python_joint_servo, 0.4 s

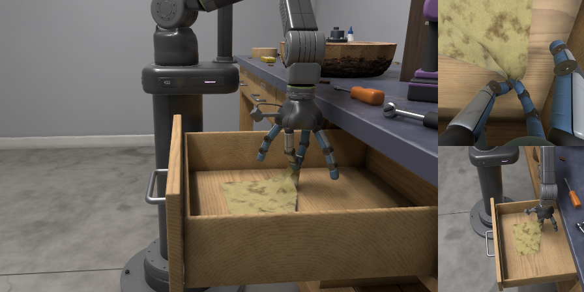R joints -63 70 -51 85 -119 -56 38, 503 266 665, 0 -1 -100, -73 69 -1, 0, tips 0 2 145, 89 0 145, 5 13 148, -90 0 145. Camera 1273 22 953, -95 9 -30, 9 100 0
arm.servo_j([-1.102, 1.220, -0.894, 1.481, -2.071, -0.980, 0.660])
arm.gripper.move(0.000)
arm.move_thumb(0.000, 0.002, 0.145)
arm.move_index(0.089, 0.000, 0.145)
arm.move_middle(0.005, 0.013, 0.148)
arm.move_ring(-0.090, 0.000, 0.145)

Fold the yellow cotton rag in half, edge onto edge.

arm.servo_j([-1.097, 1.269, -0.852, 1.438, -2.062, -0.945, 0.603])
arm.move_thumb(0.000, 0.014, 0.137)
arm.move_middle(0.000, -0.013, 0.132)
arm.move_ring(-0.089, 0.000, 0.146)
